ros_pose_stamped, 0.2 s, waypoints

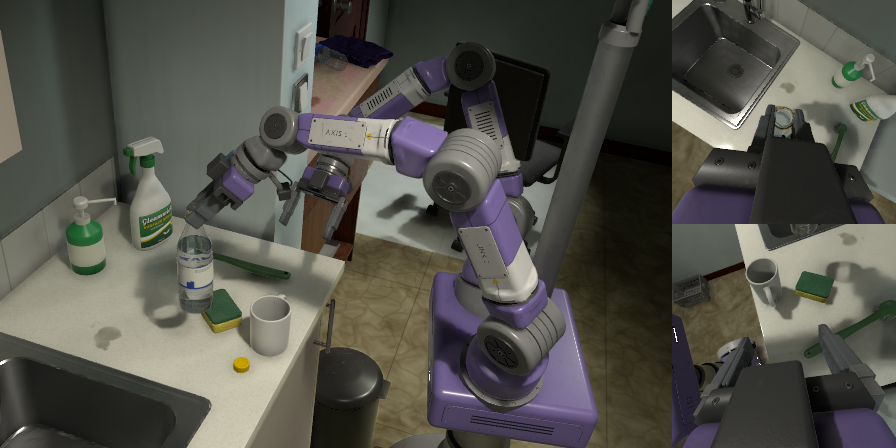R 442 -136 161, 25 69 -68, 94 -34 0, 94. L 607 102 315, 66 15 -74, 22 -97 0, 26. Camera 298 1084 986, 5 -83 -55, -99 -12 9
right_pose: {position: {x: 0.4418, y: -0.1358, z: 0.1607}, orientation: {x: -0.751, y: -0.527, z: -0.326, w: 0.228}}
right_gripper: {position: 0.0940}
left_pose: {position: {x: 0.6068, y: 0.1016, z: 0.3154}, orientation: {x: -0.927, y: -0.105, z: -0.358, w: 0.040}}
left_gripper: {position: 0.0260}

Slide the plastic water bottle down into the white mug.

right_pose: {position: {x: 0.4414, y: -0.1359, z: 0.1610}, orientation: {x: -0.751, y: -0.527, z: -0.327, w: 0.227}}
left_pose: {position: {x: 0.5607, y: 0.0877, z: 0.3156}, orientation: {x: -0.925, y: -0.123, z: -0.358, w: 0.047}}
left_gripper: {position: 0.0230}
